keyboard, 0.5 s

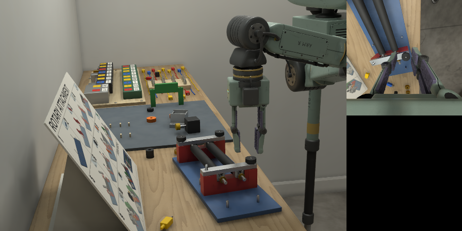R 148 372 1004, 0 100 0, 100 0 0, 35. Base. Camera 483, -1 29 96, 100 5 0

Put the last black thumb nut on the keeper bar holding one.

> a37 r5 w95 q20 z6
